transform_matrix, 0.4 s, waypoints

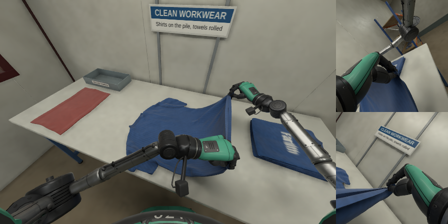R 626 -339 1025, 67 24 -71, 66 24 71, 0, tips 11 36 125, 23 44 123, 7 51 127, -10 43 56, -22 42 51. L 250 -194 1022, 0 -57 -82, 0 82 -57, 0, tips 14 -40 124, 24 -49 125, 7 -49 127, -10 -43 56, -22 -42 51. Base. Head 0 43. Camera 99 3 1408, 71 0 -71, 0 -100 0
right matrix: -0.337 0.664 0.668 0.626 0.942 0.240 0.237 -0.339 -0.003 0.708 -0.706 1.025; gripper: 0.000; thumb: 0.011 0.036 0.125; index: 0.023 0.044 0.123; middle: 0.007 0.051 0.127; ring: -0.010 0.043 0.056; little: -0.022 0.042 0.051
left matrix: -1.000 0.001 0.004 0.250 -0.002 0.818 -0.575 -0.194 -0.004 -0.575 -0.818 1.022; gripper: 0.000; thumb: 0.014 -0.040 0.124; index: 0.024 -0.049 0.125; middle: 0.007 -0.049 0.127; ring: -0.010 -0.043 0.056; little: -0.022 -0.042 0.051
base: 0.000 0.000 0.000
head: 0.001 0.752

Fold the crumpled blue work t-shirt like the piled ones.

right matrix: -0.336 0.663 0.669 0.626 0.942 0.238 0.237 -0.341 -0.002 0.709 -0.705 1.025; thumb: 0.022 0.083 0.098; index: 0.016 0.026 0.113; middle: 0.003 0.026 0.111; little: -0.021 0.041 0.051
left matrix: -1.000 0.001 0.004 0.249 -0.002 0.819 -0.573 -0.196 -0.004 -0.573 -0.819 1.022; thumb: 0.021 -0.083 0.098; index: 0.016 -0.027 0.113; middle: 0.003 -0.026 0.111; little: -0.021 -0.041 0.051
head: -0.001 0.751
